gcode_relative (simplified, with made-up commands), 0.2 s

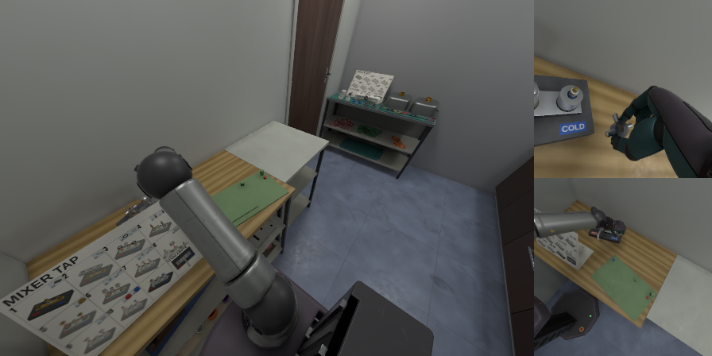R 747 -126 146, 2 -2 -100, 94 -35 2, 10, tips 15 29 124, 15 63 125, 7 45 63, -10 43 56, -22 42 51. Base. Camera -4 90 756, 46 -56 -68, -77 -64 0

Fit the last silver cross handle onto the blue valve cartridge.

G91 G1 X30.0 Y33.7 Z-2.2 A0.2 B0.3 C-2.8 S0.0
